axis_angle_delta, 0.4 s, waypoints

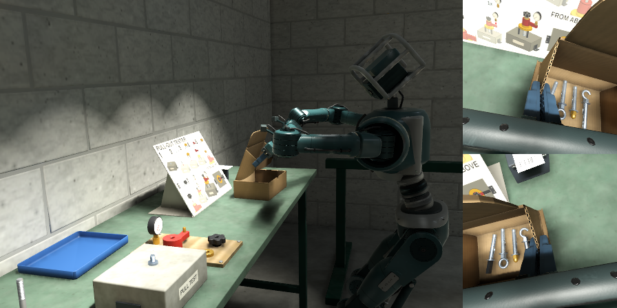R 546 -125 154, 58 -1 -81, -2 -100 -1, 3. L 539 89 152, 73 1 -68, 4 -100 2, 3. Base. Camera -92 1714 509, 41 -90 -18, -91 -41 -4

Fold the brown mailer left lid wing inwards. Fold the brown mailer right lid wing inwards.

right position: -1.7 -0.2 -3.1; rotation: 0.03 -1.00 -0.01 15.1; gripper: 0.5
left position: -1.6 0.1 -2.9; rotation: -0.01 -1.00 0.03 15.6; gripper: 0.4
base: 0.0 0.0 0.0
